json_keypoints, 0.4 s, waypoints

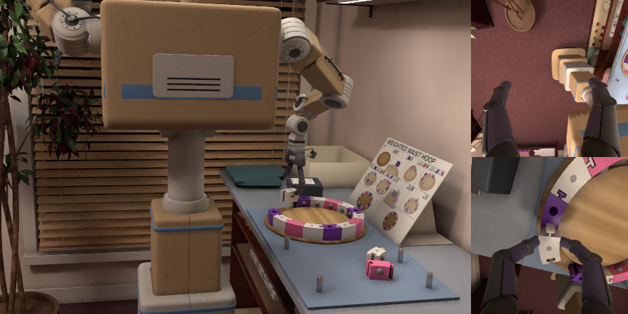R 348 -432 852, 0 1 -100, -97 -25 0, 28, tips 0 -22 145, 0 22 145. L 297 280 1288, 0 0 -100, 0 -100 0, 126, tips 0 75 146, 0 -74 147. Base. Camera -1326 162 1390, 95 -21 -23, -21 -98 4
{"right": {"points": [348.6, -432.4, 972.1, 371.4, -425.5, 852.0, 324.9, -437.6, 852.1], "thumb": [0.0, -22.4, 144.7], "index": [0.0, 22.2, 145.3]}, "left": {"points": [297.7, 279.9, 1408.5, 297.4, 206.8, 1288.5, 297.3, 352.9, 1288.5], "thumb": [0.0, 74.6, 146.0], "index": [0.0, -74.0, 146.6]}, "base": [0.0, 0.0, 0.000]}

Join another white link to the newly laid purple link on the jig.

{"right": {"points": [349.0, -433.0, 962.0, 364.8, -428.0, 841.9, 332.5, -436.4, 842.0], "thumb": [0.0, 9.1, 128.7], "index": [0.0, -23.8, 117.5]}, "left": {"points": [297.6, 280.2, 1408.5, 297.4, 207.0, 1288.6, 297.3, 353.1, 1288.4]}}
